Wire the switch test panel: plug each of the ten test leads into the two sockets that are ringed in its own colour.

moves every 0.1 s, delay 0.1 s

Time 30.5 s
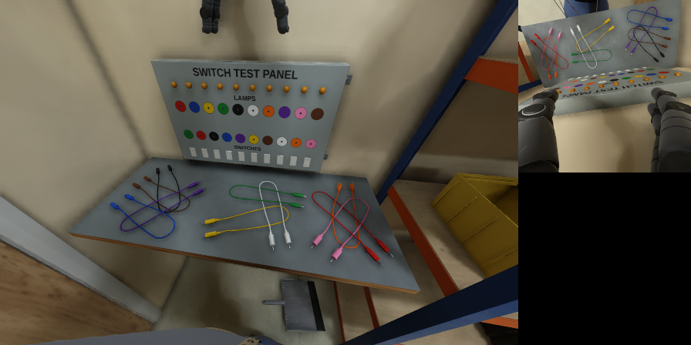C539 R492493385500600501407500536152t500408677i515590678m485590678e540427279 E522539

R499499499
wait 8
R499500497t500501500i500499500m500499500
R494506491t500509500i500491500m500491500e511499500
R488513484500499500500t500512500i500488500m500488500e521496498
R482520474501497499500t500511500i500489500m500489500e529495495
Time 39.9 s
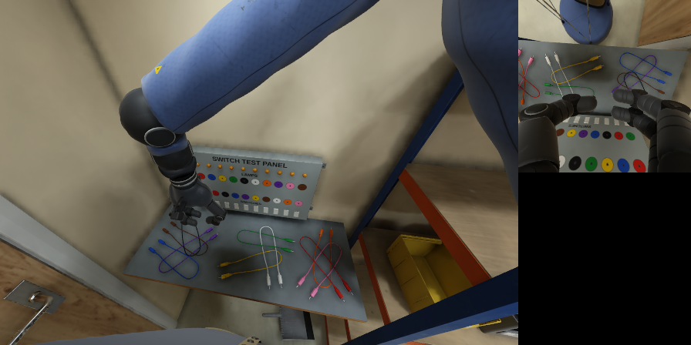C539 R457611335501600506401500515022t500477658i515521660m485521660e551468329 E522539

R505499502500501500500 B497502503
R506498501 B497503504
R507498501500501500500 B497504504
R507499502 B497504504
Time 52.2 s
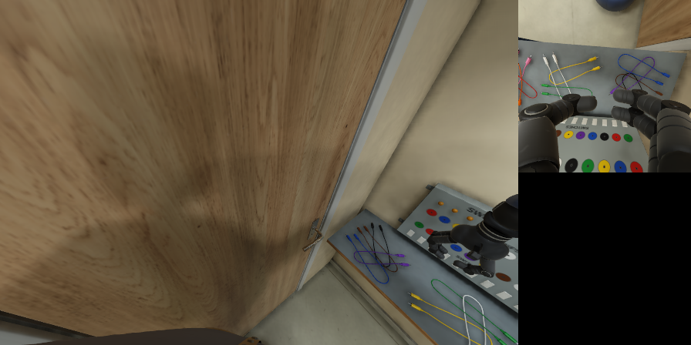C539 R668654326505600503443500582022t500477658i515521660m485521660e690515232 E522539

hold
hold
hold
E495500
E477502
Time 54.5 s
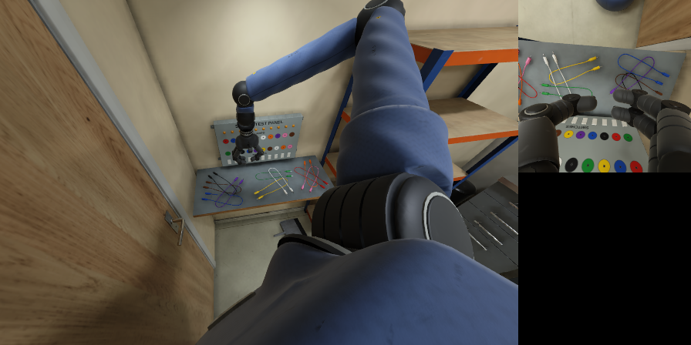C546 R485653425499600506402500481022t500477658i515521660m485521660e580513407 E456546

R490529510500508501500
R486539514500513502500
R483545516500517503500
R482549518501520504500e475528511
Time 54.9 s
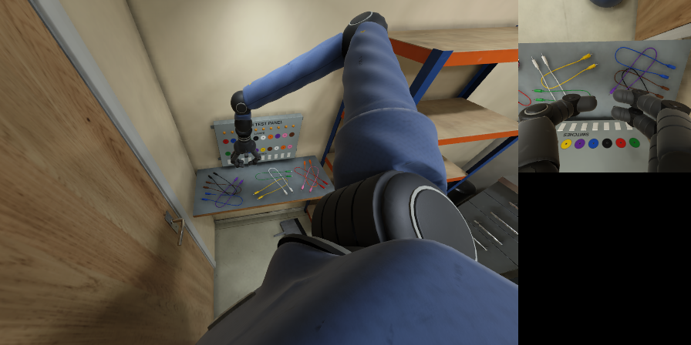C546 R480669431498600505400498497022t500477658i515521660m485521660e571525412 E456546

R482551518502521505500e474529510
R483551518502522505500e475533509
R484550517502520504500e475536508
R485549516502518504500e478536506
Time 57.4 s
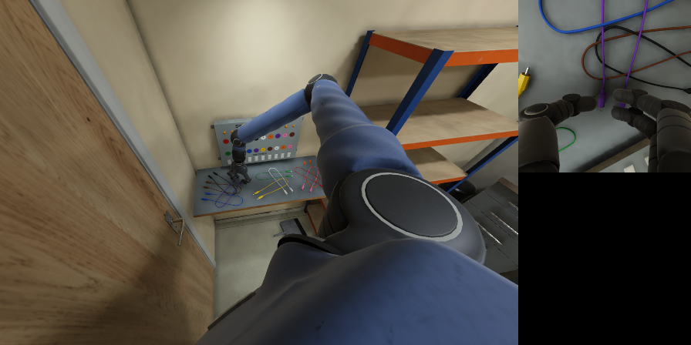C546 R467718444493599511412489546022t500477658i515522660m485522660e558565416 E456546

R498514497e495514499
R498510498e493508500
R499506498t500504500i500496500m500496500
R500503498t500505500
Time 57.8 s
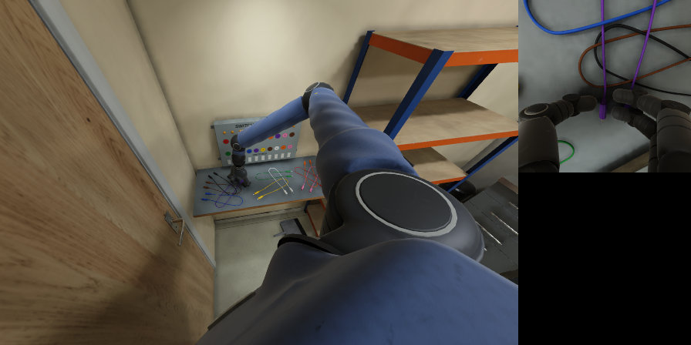C546 R467723443493599511412489547022t500477658i515522660m485522660e556568416 E456546

Ri500495500m500496500
R500499499t500503500i500495500m500495500
Rt500503500i500496500
Ri500495500m500496500
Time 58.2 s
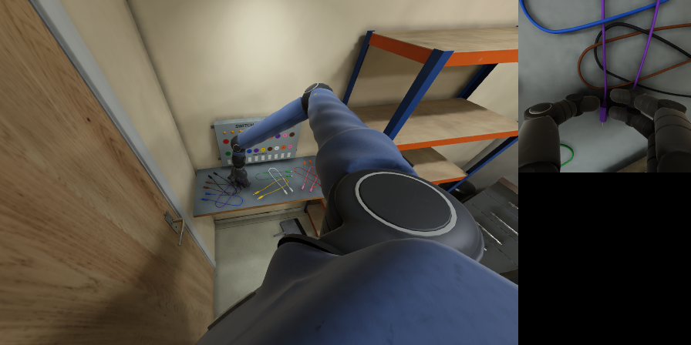C546 R467724443493599511412489547013t500482658i515517660m485517660e556568416 E456546

Rt500503500i500495500m500495500
Rt500503500
Rt500504500i500495500m500495500
Rt500499500i500495500m500501500
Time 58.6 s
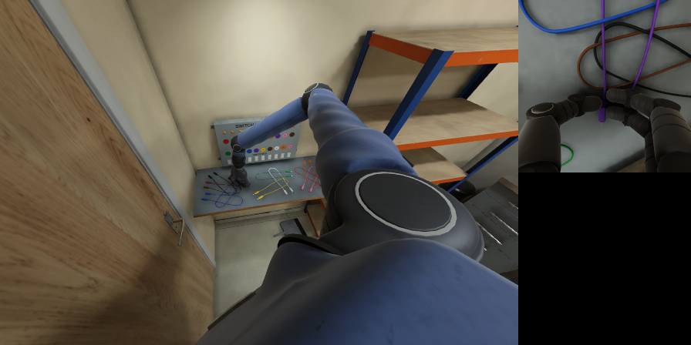C546 R467725443493599511412489547005t500484659i515511660m485513660e556568416 E456546

Rt500504498i500497499m500496498
Rt500512493i500492495m500489495
Rt500519488i500487491m500484491
Rt500521486i500486491m500482490
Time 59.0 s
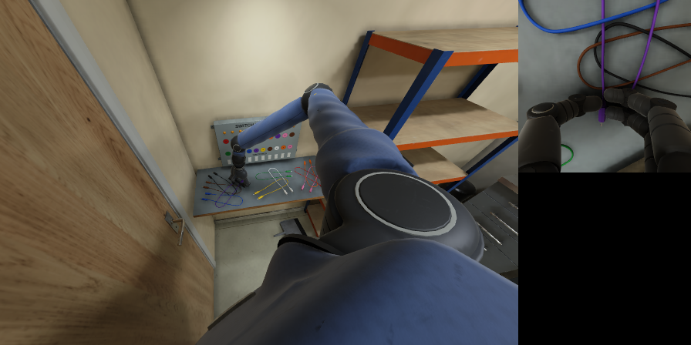C546 R467724443493599511412489547002t500485659i515508659m485512660e556568416 E456546

hold
Rt500521485i500489493m500481490
hold
Ri500489493
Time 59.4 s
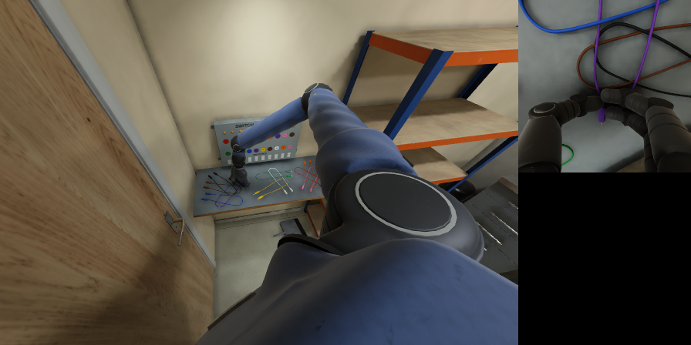C546 R467724443493599511412489547000t500487659i515503657m485512659e556568416 E456546

R500496498
R501490496
R503482491
R507475481
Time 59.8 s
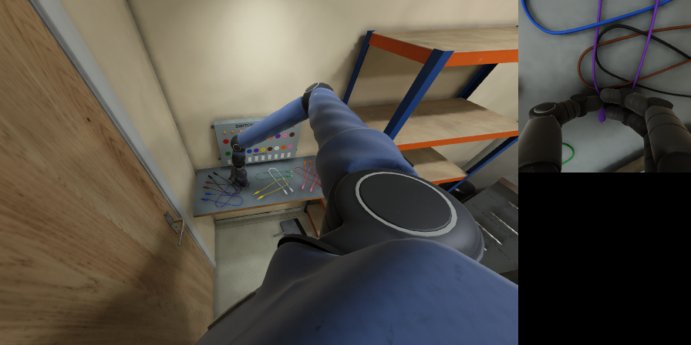C546 R467723443493599511412488547000t500487660i515503657m485512660e557568416 E456546

R511475470499506499500
R513483459498521497500e507498499
R514494454496533495500e497505500
R513501456495536494500e494510500
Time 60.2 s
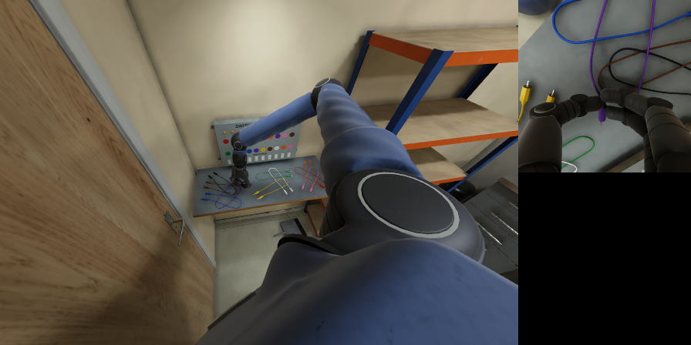C546 R471714431495599510420490559000t500487660i515503657m485512660e563564415 E456546

R512506463495532495500e493511500
R509513472496523497500
R506518482497512498500
R504517489
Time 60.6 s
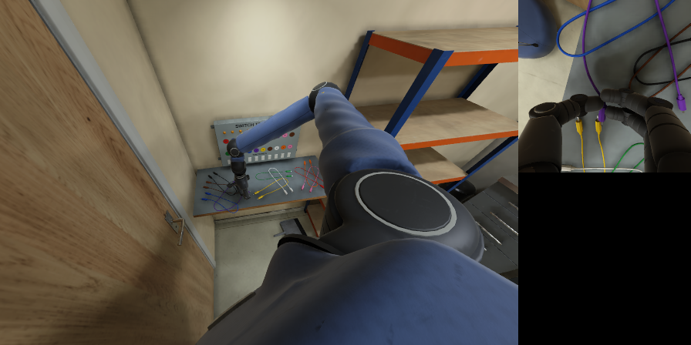C546 R477717415505600504454499589000t500487660i515503657m485512660e562568415 E456546

R502513493
R500507496500500500500
hold
R500499498
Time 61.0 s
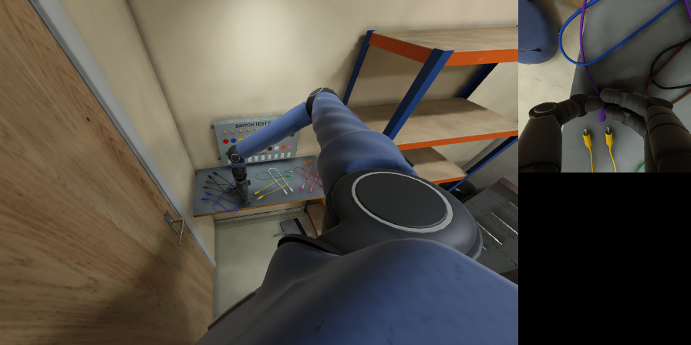C546 R478724412506600502457500590000t500487660i515503657m485512660e560572415 E456546

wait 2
Rt500521485i500489493m500481490
Rt500517488i500493495m500484492
Rt500505495i500505499m500496497
Rt500493498i500516502m500507500
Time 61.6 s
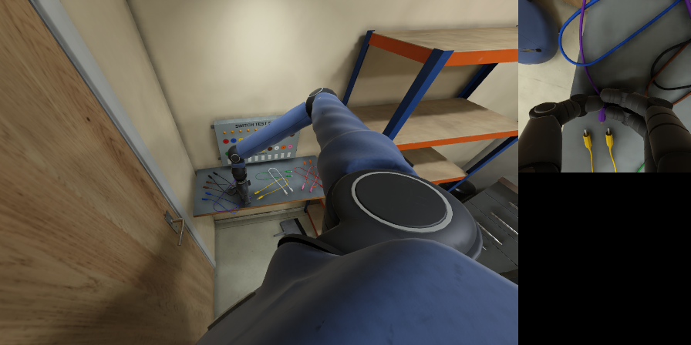C546 R478724412506600502457500590000t500487660i515503658m485512660e560572415 E456546

Rt500489499i500518502m500510500
Rt500488500i500518503m500511501
Rt500493501i500508502m500506501
Rt500498500i500502500
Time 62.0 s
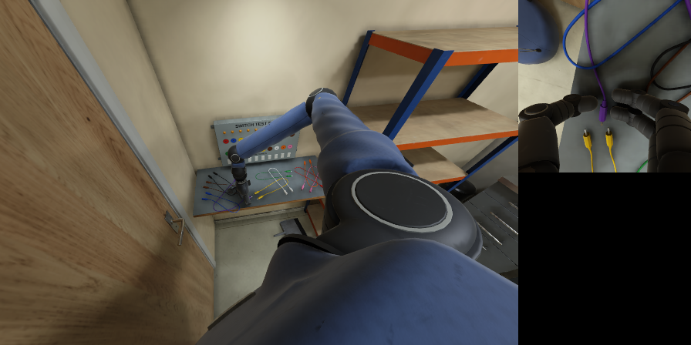C546 R478724412506600502457500590024t500476659i515523660m485522660e560572415 E456546

Rt500501500i500499500
hold
R500498498
hold
R500497499
R500490499
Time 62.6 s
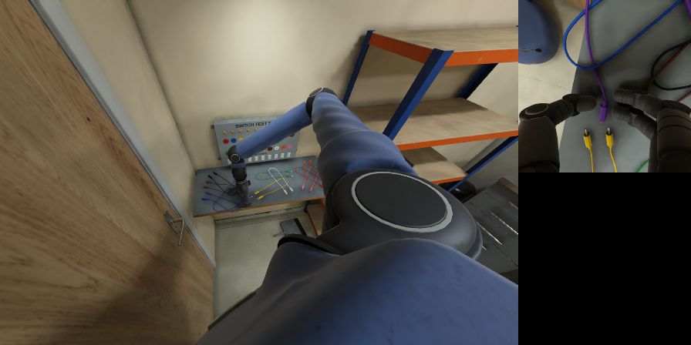C546 R478724412506600502457500590023t500477659i515522660m485522660e560572415 E456546

R499479498e504489501
R493468498500493500500e502483502
R485459499500482500500e496480503
R475465499499470499500e482481505
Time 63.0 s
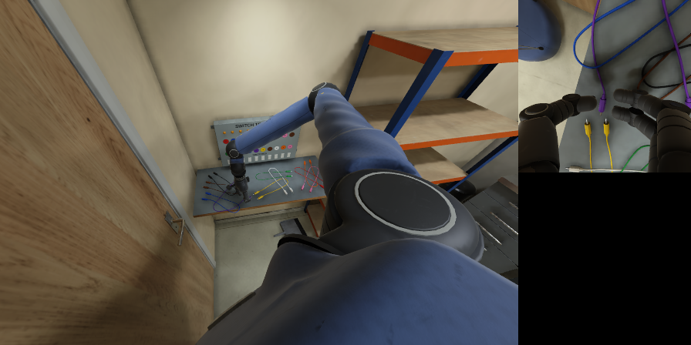C546 R475711412505600503446500584023t500477659i515522660m485522660e561565415 E456546

R465478498499460498500e467486506
R461490498499455498500e459492505
R463497498499454498500e460493504
R466498499499453498500e462495502
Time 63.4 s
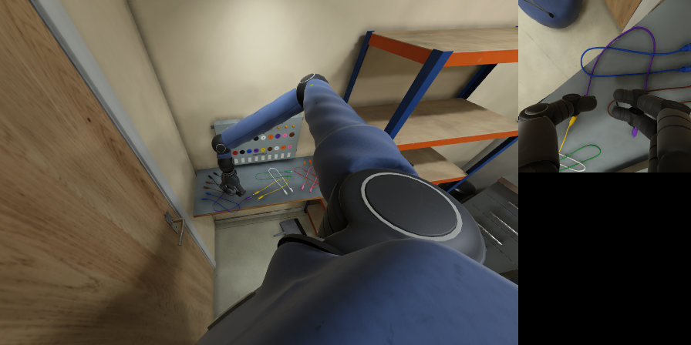C546 R459705412505600505406503534023t500477659i515522660m485522660e545559418 E456546

R469498498500454498500e465494501
R468498498500453499500e465491500
R469500497501453498500e465493499
R467498498501454499500e466491498
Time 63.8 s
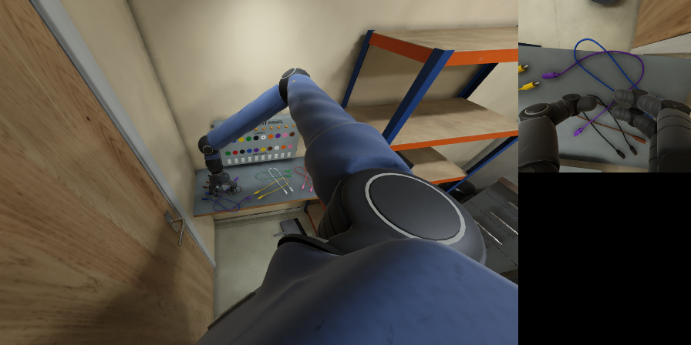C546 R447706411504600507404506473023t500477659i515522660m485522660e533557418 E456546

R466499498501454499500
R464499498502454499500
R462501497502454499500
R464506498502459500500e474507495
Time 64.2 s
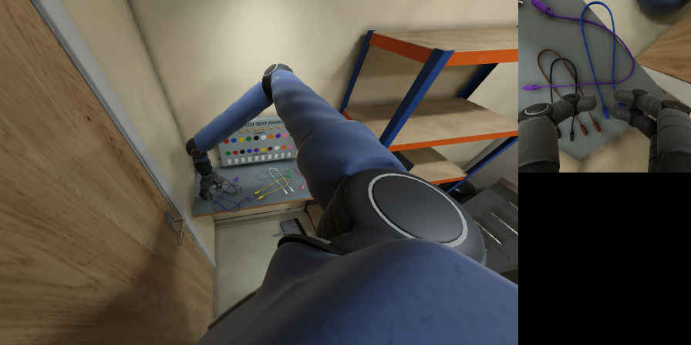C546 R431706411500599511444509417023t500477659i515522660m485522660e518553416 E456546

R466512498502465500500e486527496
R478518498501478500500e494531497
R491521498501491501500
R498513500
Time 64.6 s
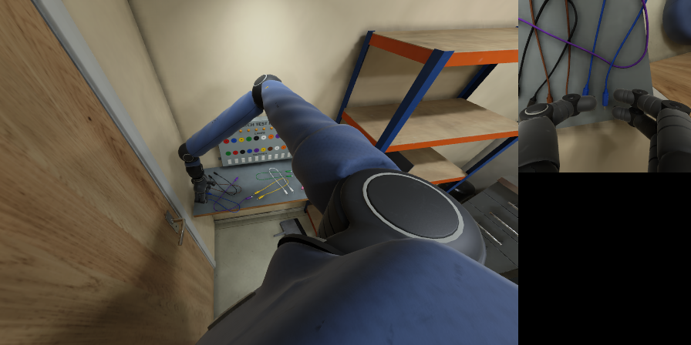C546 R419713410496599512485511402023t500477659i515522660m485522660e510561414 E456546

R501507498
hold
hold
hold
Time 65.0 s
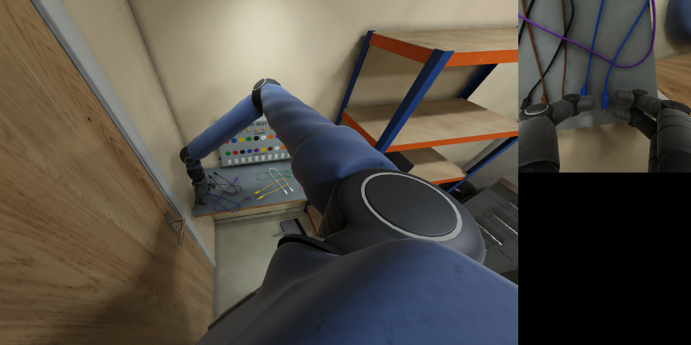C546 R419716410495599512485511402023t500477659i515522660m485522660e509564414 E456546

hold
R499508499500501500500
R499517499
R499518499500501500500
R500514499t500504500i500496500m500495500
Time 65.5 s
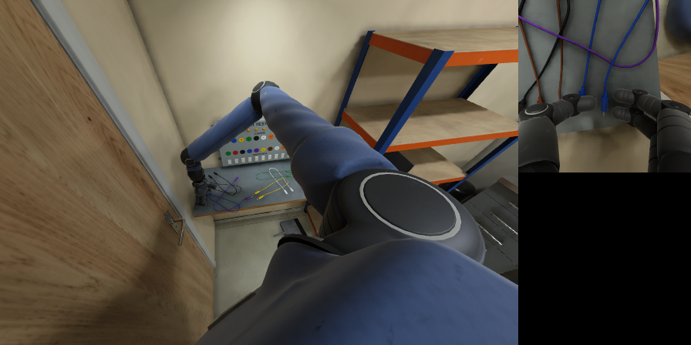C546 R419720411496599512484511402023t500477659i515522660m485522660e508567413 E456546

R500507499t500505500i500495500
R500502498i500495500m500495500
Rt500503500i500495500m500495500
Rt500503500i500495500m500495500
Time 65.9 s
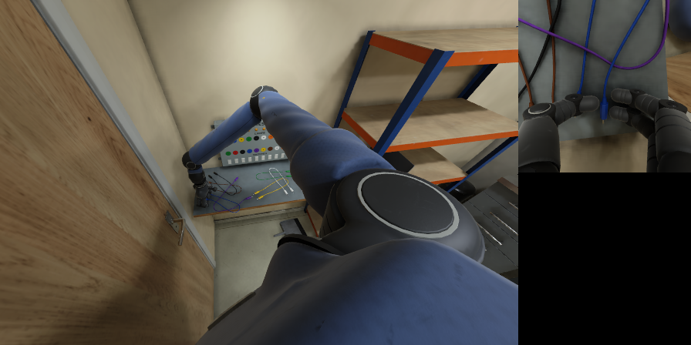C546 R419724411496599512483511402015t500481658i515518660m485518660e507570413 E456546

Rt500503500i500495500m500495500
Rt500504500i500495500m500495500
Rt500504500i500495500m500495500
Rt500499500i500495500m500500499
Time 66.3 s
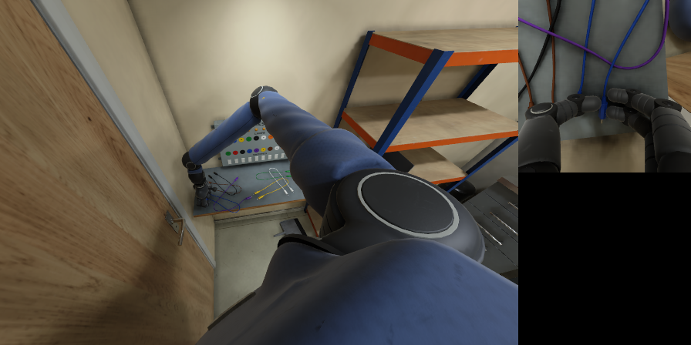C546 R419724411495599513483512402006t500484659i515512660m485512661e507570413 E456546

Rt500500499i500500499m500499499
Rt500503498i500498499m500496498
hold
Ri500498499
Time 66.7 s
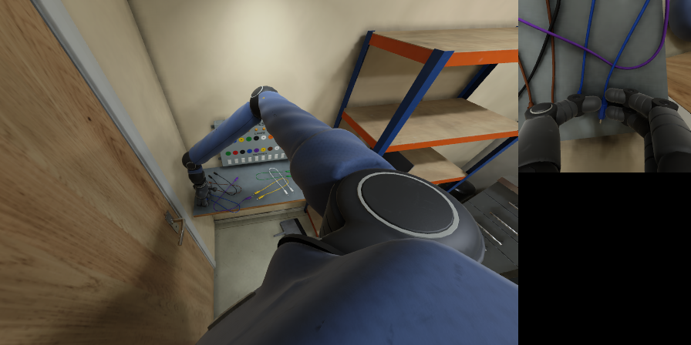C546 R419724411495599512483511402004t500484658i515510660m485512660e507570413 E456546

Rt500504499
Rt500504498m500496498
Rt500505498i500498499m500495498
Ri500497499
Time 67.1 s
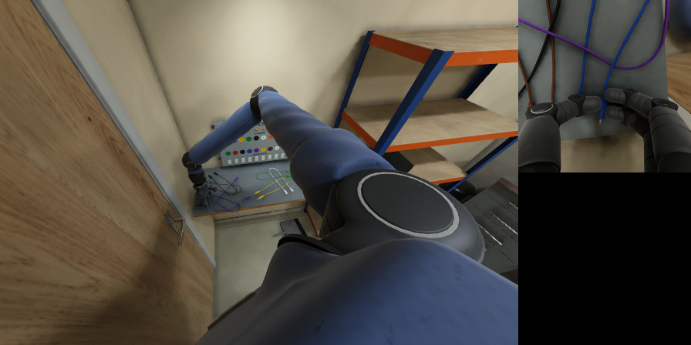C546 R419724411495599512483511402004t500484658i515509660m485512660e507570413 E456546

hold
R500496498t500506497i500496498m500494497
R500489498
R501477501500501500500t500507496m500493496e502488502
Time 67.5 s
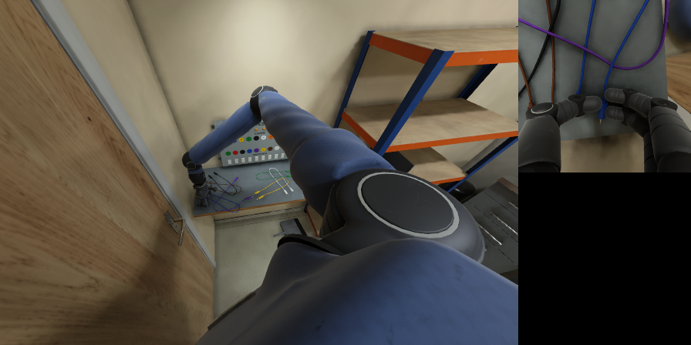C546 R419724411495599512483511402003t500485658i515509660m485512661e507570413 E456546

R503464505500502500500e507479504
R507454512500506500500t500508496i500495497m500492496e516474506
R513451520499512499500e521477506
R518451528498518499500t500509495m500491496e527478506
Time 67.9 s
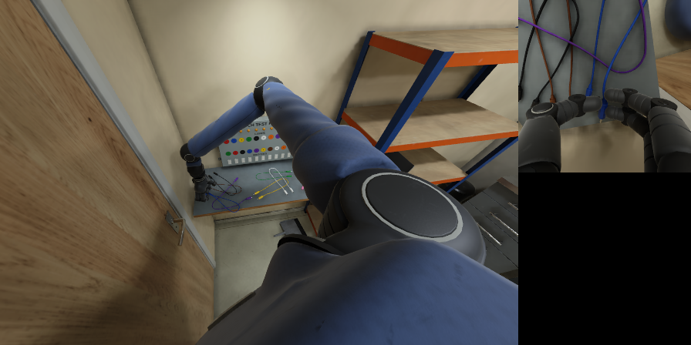C546 R420710414496599513479511403003t500485658i515508660m485512661e512561415 E456546

R521454534497523500500e529479505
R527458536497526500500t500510495i500494497m500490495
R534463534498527500500
R544472529498528500500t500511494i500493496m500489494
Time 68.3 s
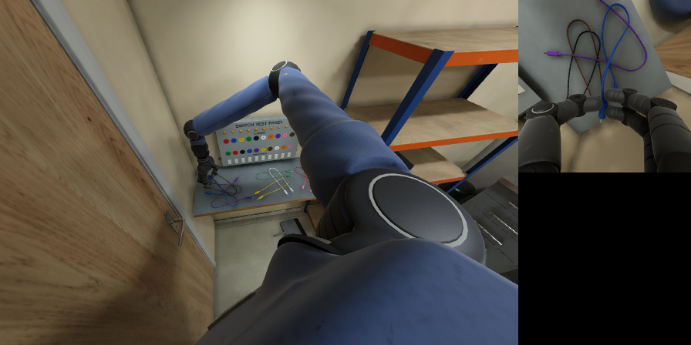C546 R429690428498600510449507414002t500485659i515508659m485512661e526551417 E456546

R550478525498529501500
R554483522498529501500t500512493i500492496m500487494e550496499
R556486521498528501500e548497496
R554488521498525501500t500513492i500492495m500487493e549501495
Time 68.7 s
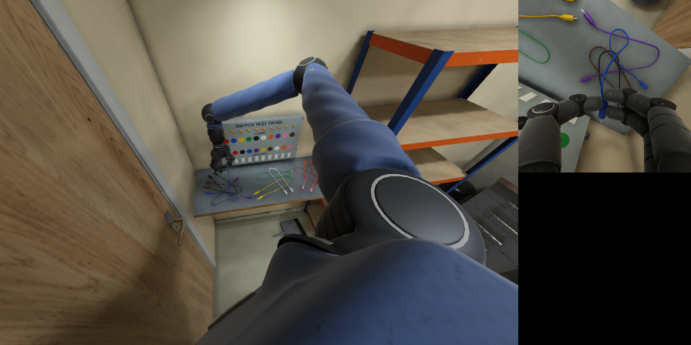C546 R454680441500600506414503449002t500486659i515507660m485512661e554547417 E456546

R554491523498523501500t500514491i500491494m500486492e546502493
R554495525499519501500e544501492
R549501527500513501500
R540506529500507500500t500515491i500490494m500485492
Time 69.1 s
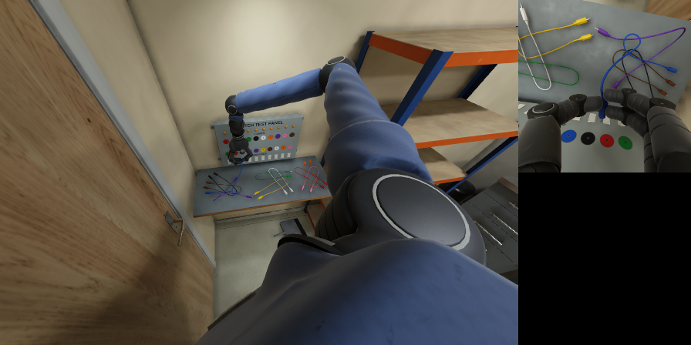C546 R474678451499600504403500476001t500486659i515507660m485512661e570548415 E456546

R523511529500503500500
R510515526t500516490i500489493m500484491
R501514520
R498508513t500517489i500489493m500483491
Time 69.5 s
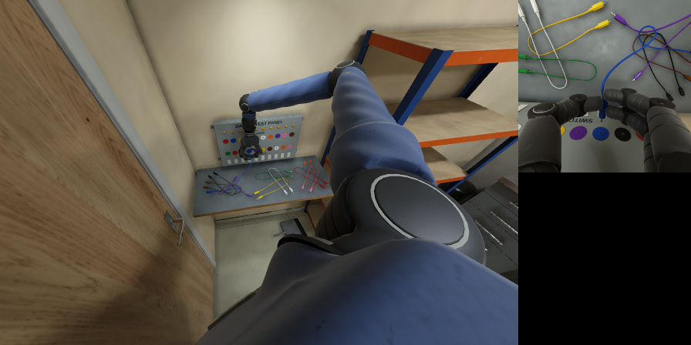C546 R486683464499600503401499483001t500486659i515507660m485512661e574551413 E456546

R499503505
Rt500518488i500488492m500482490
R501498499
R500498499t500519487i500487492m500481489
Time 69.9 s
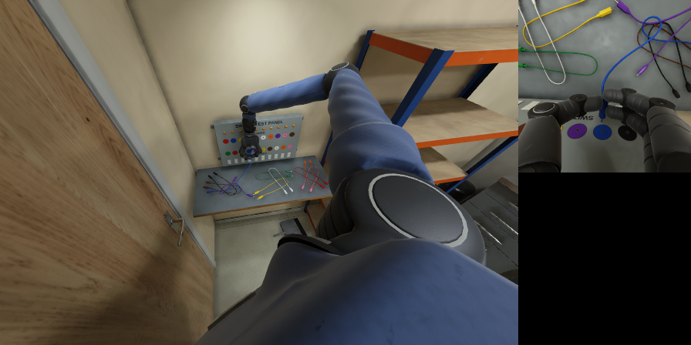C546 R486686468499600503402500483001t500486659i515506659m485512662e572552414 E456546

hold
hold
Rt500520486i500486491m500480488
hold
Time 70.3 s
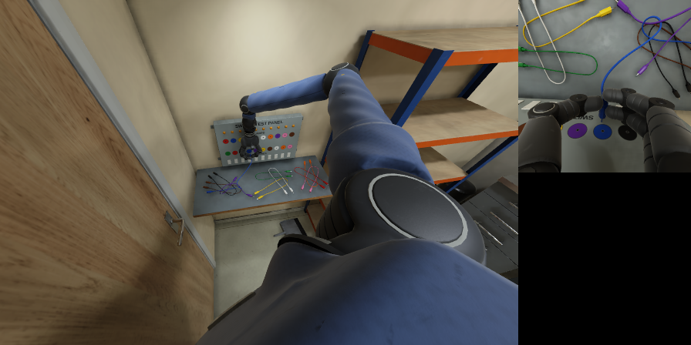C546 R486686468499600504402500483000t500486659i515506660m485512662e572552414 E456546

Rt500521485m500479488
hold
hold
hold
R499497502501498500500
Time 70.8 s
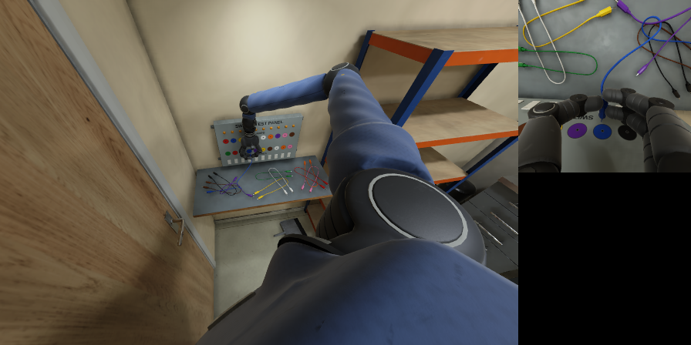C546 R486686468499600504402500483000t500486660i515506659m485512662e572552414 E456546

R499497506502496500500
R498497508502497501500e494499502
R498498508502498501500
R499499506
